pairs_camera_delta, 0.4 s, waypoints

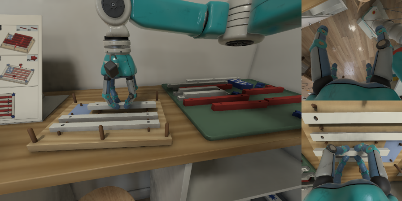R -76 7 365, 0 92 40, -75 -27 61, 21, tips 0 -16 121, 17 0 122, 0 18 122, -18 0 122. L -353 17 -40, 0 91 41, 79 -25 56, 126, tips 0 73 123, 73 0 123, 0 -73 123, -73 0 123. Base. Head -38 24. Camera 202, 0 -91 -41

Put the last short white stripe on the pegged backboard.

R: position x=+1 y=+1 z=+1 rotation rx=+0.0 ry=-0.4 rz=-0.2 grip=-15 thumb thumb_x=+0 thumb_y=+23 thumb_z=-15 index index_x=-34 index_y=+1 index_z=-25 middle middle_x=+0 middle_y=-35 middle_z=-29 ring ring_x=+35 ring_y=+1 ring_z=-27 | L: position x=+0 y=+0 z=+0
